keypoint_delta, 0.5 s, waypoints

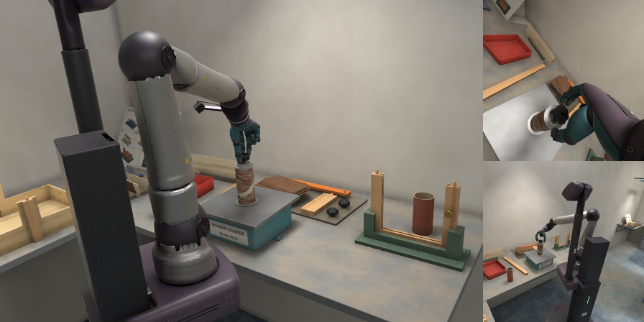R -30 372 1172, 0 100 0, 25 0 97, 58, tips 15 10 124, 24 83 126, 6 83 125, -10 40 64, -21 39 58. Base. Camera 1427, -3 32 95, 100 9 0

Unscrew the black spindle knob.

R505500514502501505499501496t500500500i500500500m500500500r500500502l500500501 B500500500
